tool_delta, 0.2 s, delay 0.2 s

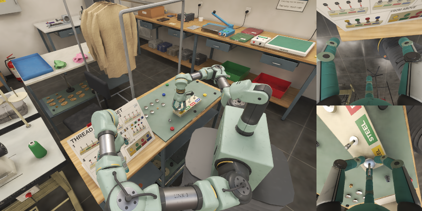R 135 810 894, 0 100 0, -28 0 -96, 27, tips 0 -20 146, 18 11 146, -19 11 147. L -203 658 404, 0 100 0, 36 0 93, 142, tips 0 82 147, 71 -41 147, -71 -41 147. Base. Camera 1664, -2 66 75, 100 3 0

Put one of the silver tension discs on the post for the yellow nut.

R500499504500500498502t500498500i502501500m498501500 L500500500500500500500 B500500500
